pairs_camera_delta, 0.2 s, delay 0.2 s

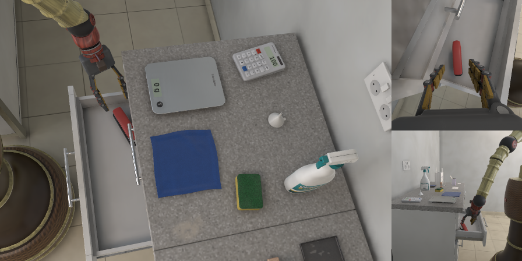R -271 -107 1289, 23 74 63, -85 47 -24, 67. Camera 1315, 12 -36 -92

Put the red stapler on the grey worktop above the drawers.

position x=+2 y=-2 z=+7 rotation rx=-0.3 ry=+1.2 rz=-1.1
